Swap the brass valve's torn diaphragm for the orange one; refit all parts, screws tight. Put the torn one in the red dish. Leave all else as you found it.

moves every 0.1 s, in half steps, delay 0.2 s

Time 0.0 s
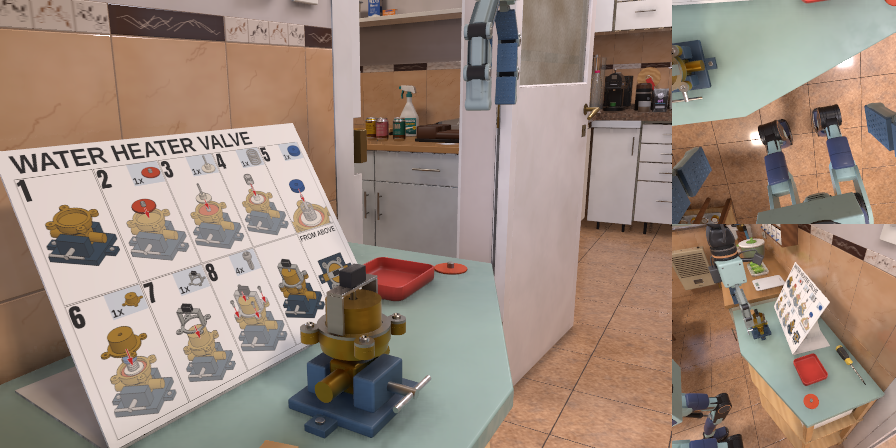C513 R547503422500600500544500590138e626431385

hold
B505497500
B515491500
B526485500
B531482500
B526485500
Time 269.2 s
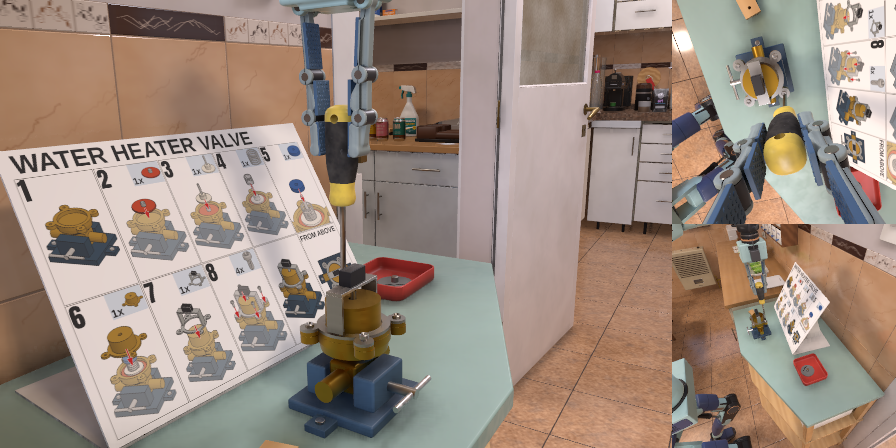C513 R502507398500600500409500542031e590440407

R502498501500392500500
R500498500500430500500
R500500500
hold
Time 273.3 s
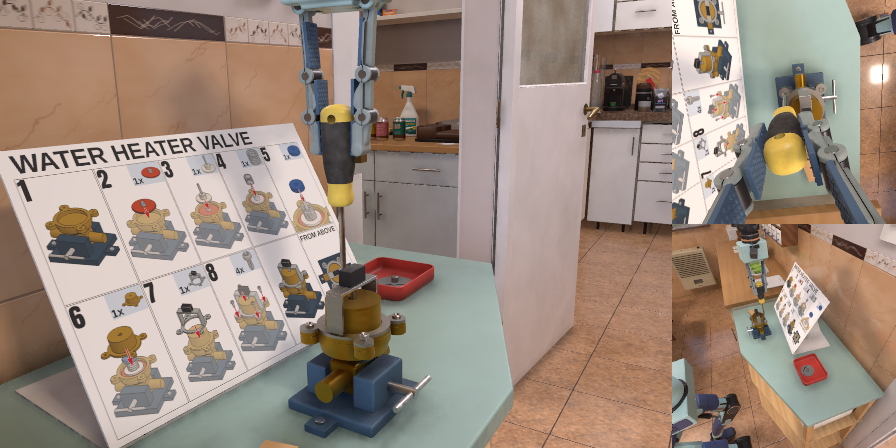C513 R502507399500600500595500469031e590439396

R498502499500384500500
R500500500500382500500
R501500498500382500500
R501500498499384502500
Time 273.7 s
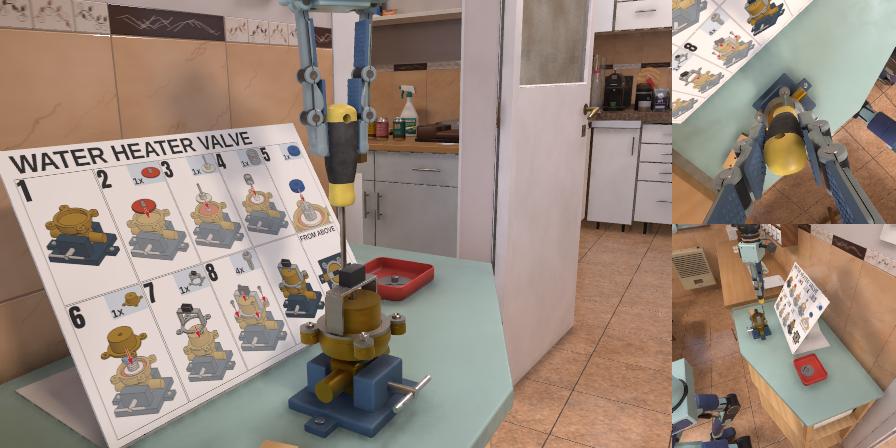C513 R502507398500600500584500555031e590439400

R501500498500384500500
R500498500500382500500
R500500500498382499500
R503500499498384499500
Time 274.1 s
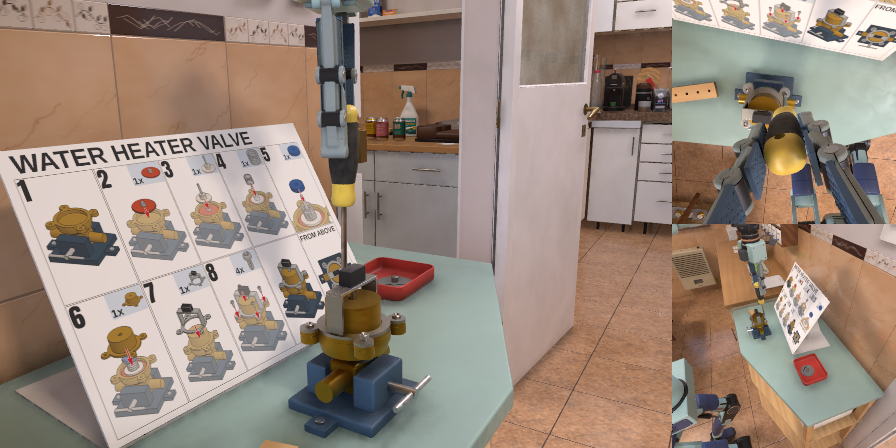C513 R502507398500600500510500600031e590440403

R503500499500384500500
R501500498500382500500
R500500500500384500500e498506523
R501500503499382502500
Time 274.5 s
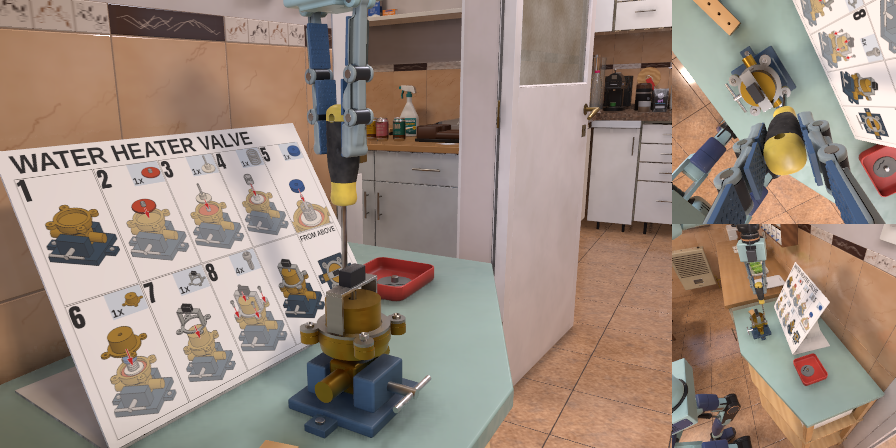C513 R502507398500600500428501569031e590440406

R502500501499384502500
R500500500500390500500
R500500500500434500500
R502500501500478500500
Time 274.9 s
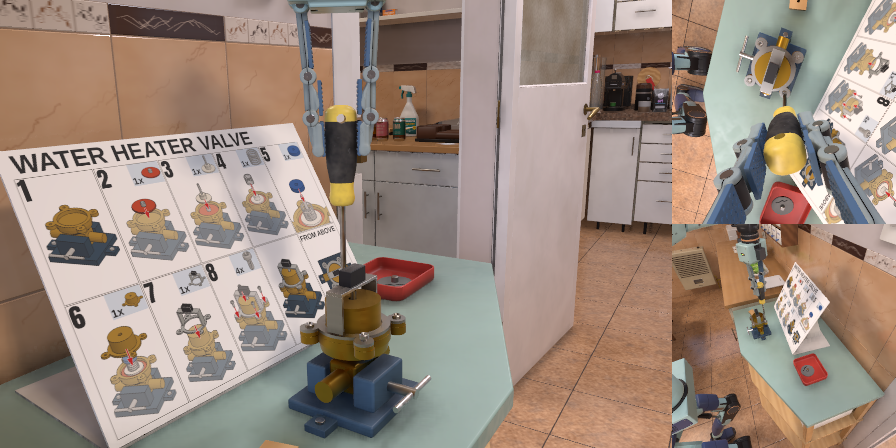C513 R503507398500600500401500486031e589441411

hold
hold
R497500501500462500500
R497502501500432500500
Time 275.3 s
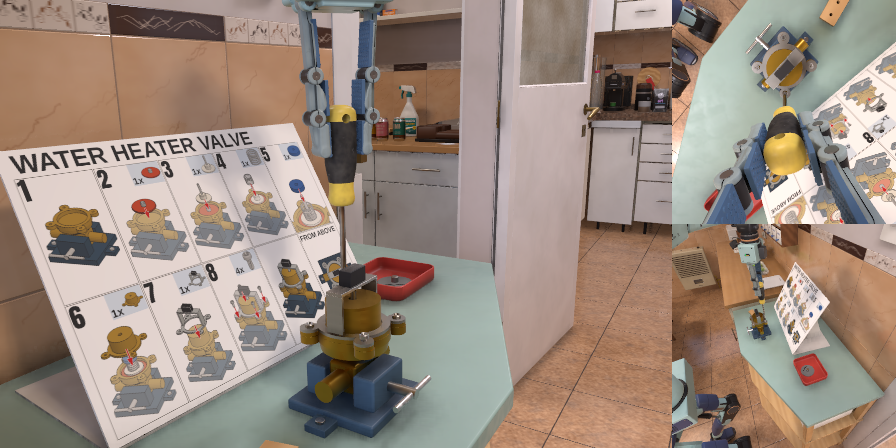C513 R503507398500600500409500458031e589442412

R500510500500456500500
R501514498500502500500
R500510500500554500500
R498508499500596500500
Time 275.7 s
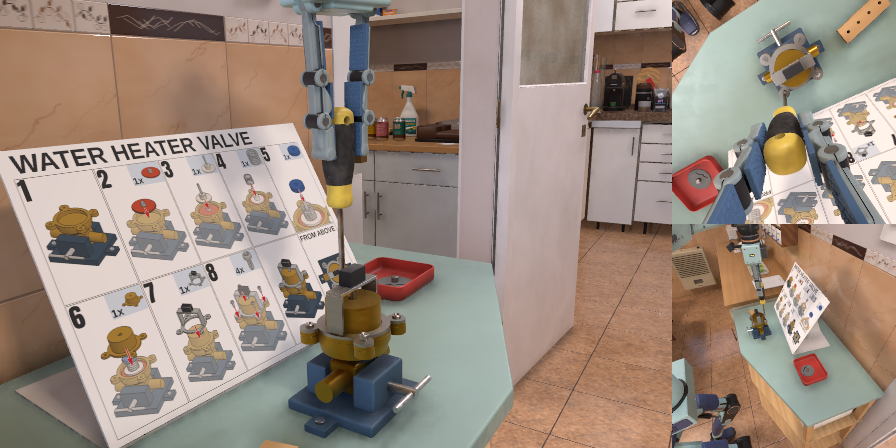C513 R503508398500600500427500432031e588443414

R498508499500614500500
R498508499500616500500
R498508499500614500500
R496508498501614498500
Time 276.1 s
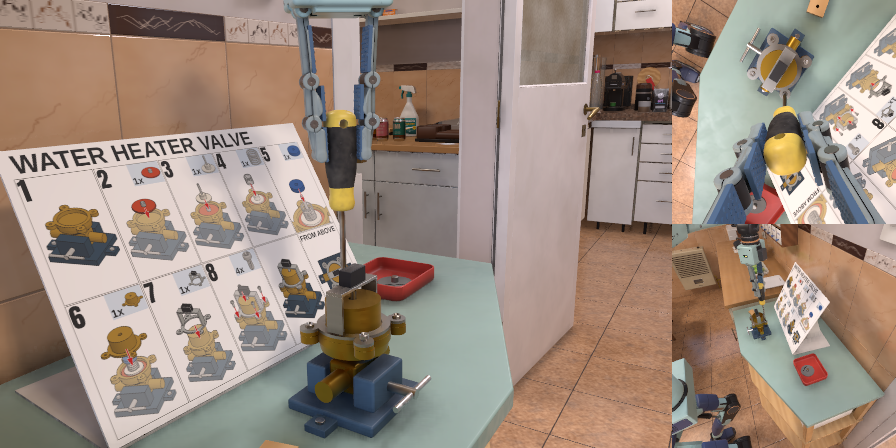C513 R503509398500600500401500486031e589441411

R496508500501614498500
R497508501500614500500e502498490
R499508502502616501500
R497508501502618501500
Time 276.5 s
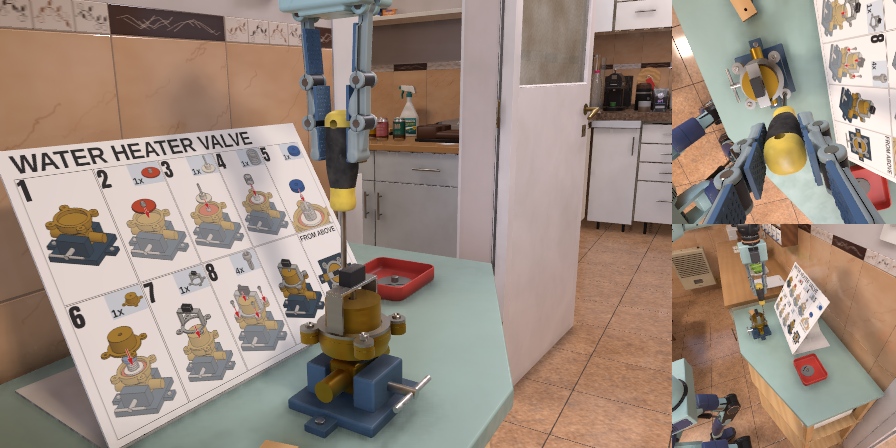C513 R502509398501600500425501566031e589440406

R497508501501616498500
R499508502500614500500
R499508502502614501500
R499508502503616499500
